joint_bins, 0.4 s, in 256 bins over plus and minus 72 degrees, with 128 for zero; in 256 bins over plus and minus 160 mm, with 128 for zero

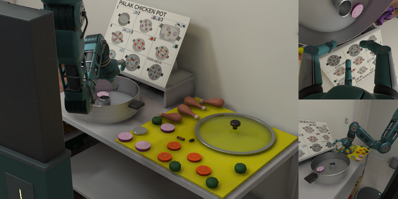R joints -23 8 117 -17 -111 -20, 515 142 162, 75 25 -61, 41 55 73, 68, tips 0 -42 152, 36 21 152, -37 21 153. Torso joints 781. Base. Camera -947 -932 978, 76 47 -46, 53 -85 1

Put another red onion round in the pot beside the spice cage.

149 121 134 179 128 186 117 128 128 128 128 128 128 128 128 128 128 128 128 128
